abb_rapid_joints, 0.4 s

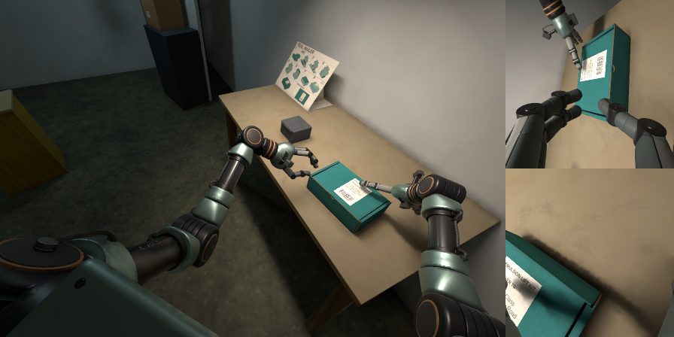R joints 43 1 54 12 -65 90, 754 -201 70, 53 18 -83, 2 -98 -20, 126, tips 0 -102 126, 12 102 129, -12 102 129. L joints 33 4 75 57 -80 -41, 666 82 172, 36 -79 -49, -52 27 -81, 20, tips 0 19 145, 12 -18 146, -12 -18 146. Torso joints 771. Base. Camera 128 36 685, 63 30 -71, 43 -90 0
T_ROB_R: MoveAbsJ [42.9,0.6,54.3,11.9,-65.1,89.9], vmax, fine, tool0;
T_ROB_R: g_MoveTo 126.1;
T_ROB_R: Set_thumb [0.0,-102.0,125.7];
T_ROB_R: Set_index [11.5,102.2,128.9];
T_ROB_R: Set_middle [-11.5,102.3,129.0];
T_ROB_L: MoveAbsJ [32.9,3.9,75.4,57.4,-79.9,-41.1], vmax, fine, tool0;
T_ROB_L: g_MoveTo 19.8;
T_ROB_L: Set_thumb [0.0,19.1,145.1];
T_ROB_L: Set_index [11.5,-17.8,146.4];
T_ROB_L: Set_middle [-11.5,-17.7,146.1];
Set_torso [771.3];
Set_base [0.0,0.0,0.0];

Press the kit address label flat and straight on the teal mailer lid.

T_ROB_R: MoveAbsJ [39.4,2.8,57.8,14.3,-65.4,88.7], vmax, fine, tool0;
T_ROB_R: Set_thumb [0.0,-102.0,125.8];
T_ROB_R: Set_index [11.5,101.9,129.2];
T_ROB_R: Set_middle [-11.5,102.0,129.3];
T_ROB_L: MoveAbsJ [33.0,3.9,75.2,57.4,-79.8,-41.2], vmax, fine, tool0;
T_ROB_L: g_MoveTo 19.9;
T_ROB_L: Set_thumb [0.0,19.3,145.2];
T_ROB_L: Set_index [11.5,-17.6,146.4];
T_ROB_L: Set_middle [-11.5,-17.2,146.1];
